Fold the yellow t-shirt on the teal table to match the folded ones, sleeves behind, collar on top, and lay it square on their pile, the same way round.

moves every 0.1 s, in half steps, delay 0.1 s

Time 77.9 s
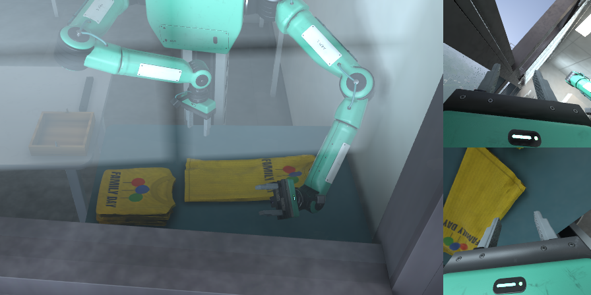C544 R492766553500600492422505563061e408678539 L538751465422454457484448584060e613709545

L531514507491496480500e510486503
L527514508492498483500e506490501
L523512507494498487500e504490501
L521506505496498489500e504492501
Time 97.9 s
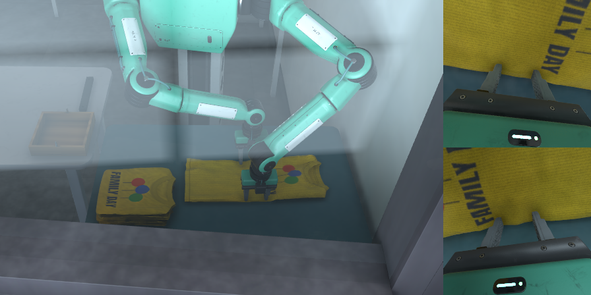C544 R538803551501599490400500492054e449720550 L541803511499599510600500507055e606690539

hold
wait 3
R498506502500500500492 L500502502500500500494
R498504502
hold
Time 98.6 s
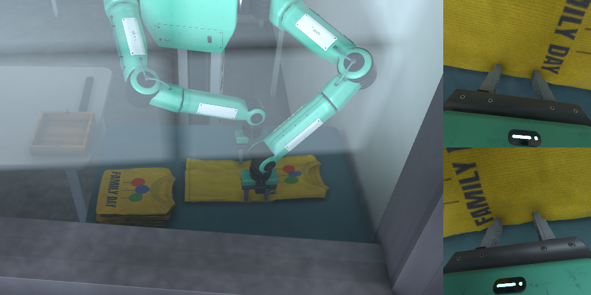C544 R538803551500599490400500492051e450720550 L541803511499599510600500507052e606690539

hold
R498504502500500498493 L500502502500500500492
hold
hold
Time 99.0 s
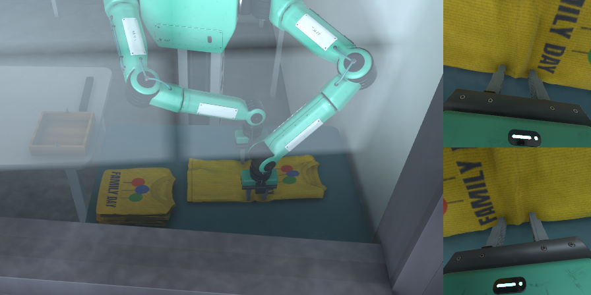C544 R538803551501599490400500492042e450720550 L541803511499599511600500507042e606690539

hold
R498504502500500500493 L498502502500500500493
hold
hold
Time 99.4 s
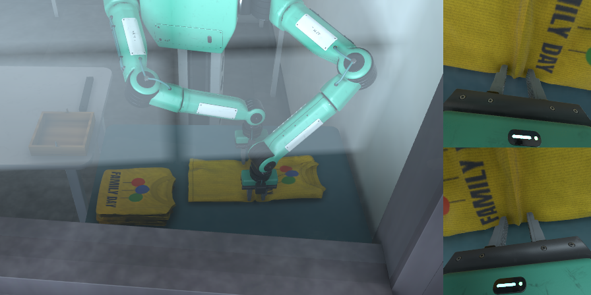C544 R538803551501599490400500492035e450720550 L541803511499599511600500507035e606690539

hold
R498504502500502500493 L500502502498500500493
hold
hold
hold
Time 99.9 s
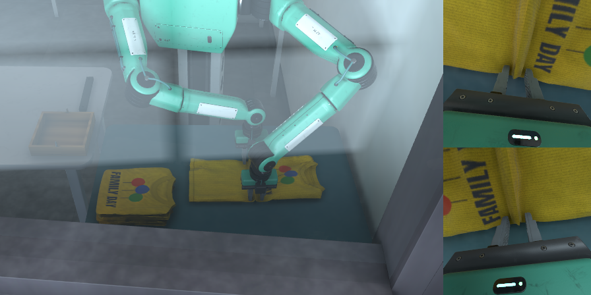C544 R538803551500599489400500492029e450720550 L541803511499599510600500508028e606690539

R498504502500500498492 L500502502500500500493
hold
hold
hold
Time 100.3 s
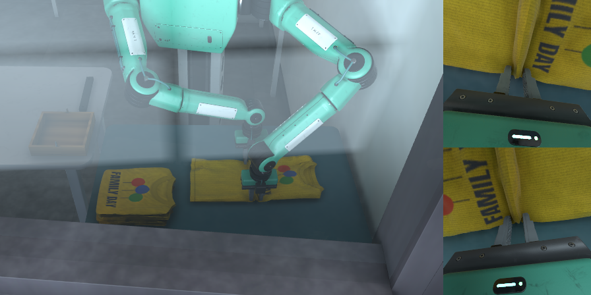C544 R538803551501599489400500492021e449720550 L541803511499599510600500508021e606690539

R500504502500500500493 L499502504500500498492
hold
R498504502 L500502502500500500500
hold
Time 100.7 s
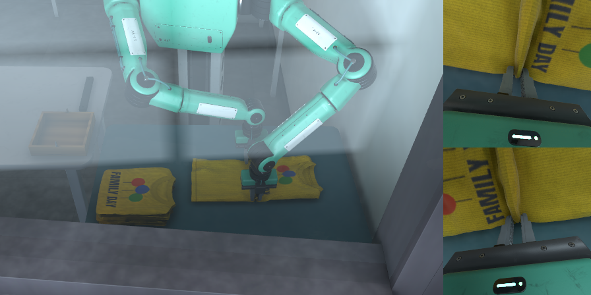C544 R538803551501599489400500492014e450720550 L541803511499599510600500508014e606690539

R498504502500500500494 L500502502500500500495
hold
hold
hold
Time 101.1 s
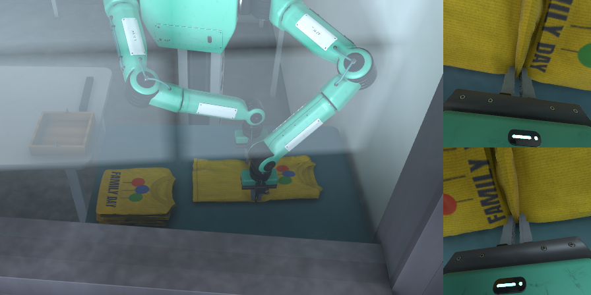C544 R538803551501599489400500492008e450720550 L541803511499599510600500508009e606690539

L500502502500500500495
L500502502500500500495
hold
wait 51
R494498501 L496496501
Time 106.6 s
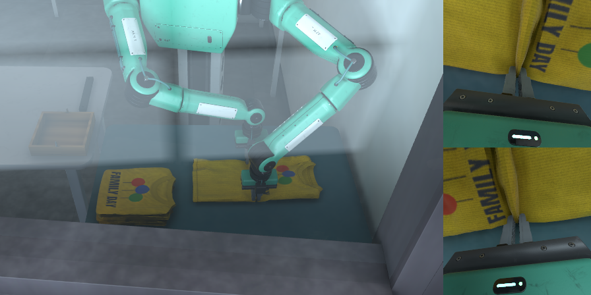C544 R538803551501599489400500492008e450720550 L541803511499599510600500508006e606690539

R490492500 L490490500
R486486498 L486484500
R486480500 L484480500
R484478500 L484476500
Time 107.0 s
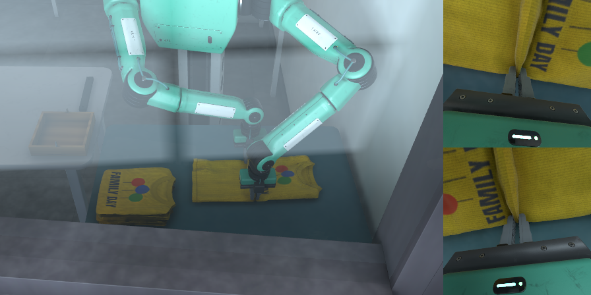C544 R536801551501599489400500492008e448719549 L540801511499599511600500508006e606689538

R484478502 L484476500
R482476499 L482476499
R480474499 L480474499
R478472497 L478472499e487488490
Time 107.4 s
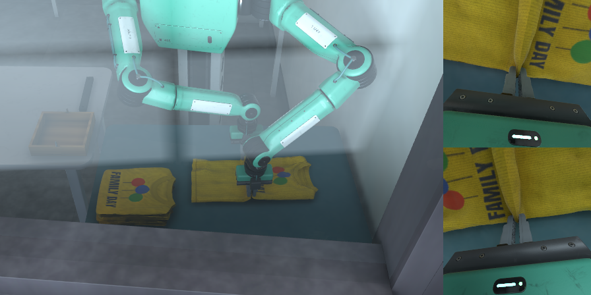C544 R533796550501599489400500492008e444716547 L536796510499599510600500508006e605688538

R478472497 L476470498e484486487
R476470498 L476470498
R474468498 L474468496
R472466496 L472466496
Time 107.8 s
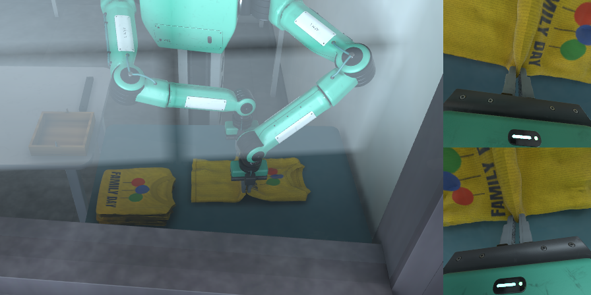C544 R528791550501599489400500492008e440713545 L532790509499599510600500508006e603684536

R472466496 L472464496
R470466496 L470464496500502500500
R470464496 L468464495
R470462496 L468462495
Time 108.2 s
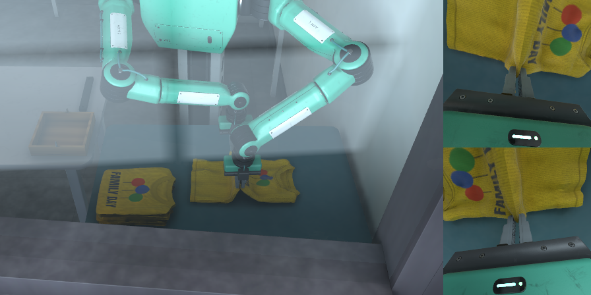C544 R523784548501599489400500492008e434709542 L526783508499599510600500507006e601682534

R471462494 L468460495
R469462493 L469460493
R469462493 L471462494
R469460491500502500500e480486497 L469462491e478480487
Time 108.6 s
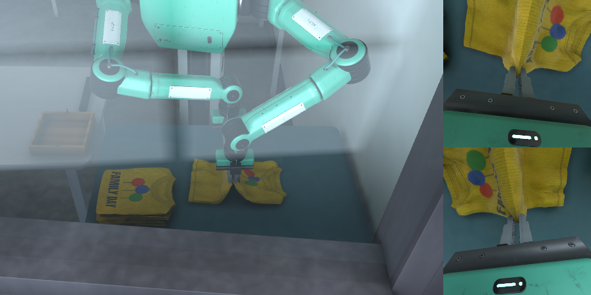C544 R517776547501599489400500492008e427704540 L520776506499599510600500507006e597679532

R471462492 L469460491
R471460490 L469458489
R472460488 L471458490500502500500
R472460488 L472458488
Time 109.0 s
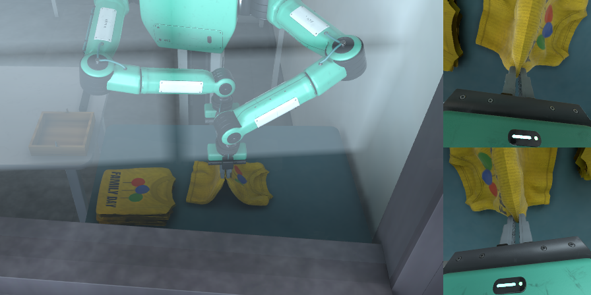C544 R511768544501599490400500493008e421700539 L514768504499599510600500507006e593675530

R472460488 L472460488
R472460488 L472458486
R474460486500502500500 L472460486
R474460484 L472462486
